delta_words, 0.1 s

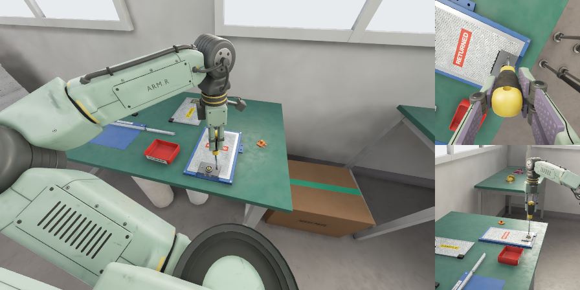R -8 338 336, 0 100 0, 16 0 -99, 31. Base. Head 13 47. Camera 531, 0 73 68, 100 0 0

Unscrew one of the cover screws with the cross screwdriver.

R left 4 up 20 away 1 cw 7 close 9
